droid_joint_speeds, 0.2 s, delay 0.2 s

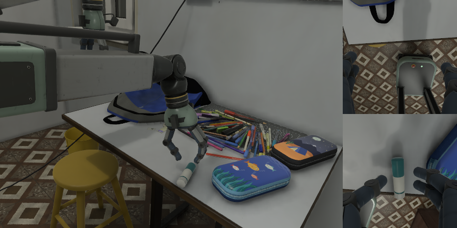R joints -10 84 192 -15 -80 76, 679 -120 59, 12 -24 -96, 42 -87 27, 41, tips 0 -29 145, 12 29 146, -12 29 146. L joints 6 105 143 0 -105 84, 590 229 263, 0 0 -100, 0 -100 0, 126, tips 0 75 145, 12 -74 147, -12 -74 147. Torso joints 548. Camera 246 -513 430, 62 68 -39, 75 -66 6

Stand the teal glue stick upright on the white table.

[0.01, -0.02, -0.006, 0.00, 0.03, 0.00, 0.67, 0.000, -0.020, 0.003, 0.000, 0.015, 0.002, 0.000, 0.015, 0.002, 0.00, 0.00, 0.000, 0.00, 0.00, 0.00, 0.00, 0.000, 0.000, 0.000, 0.000, 0.000, 0.000, 0.000, 0.000, 0.000, 0.000]
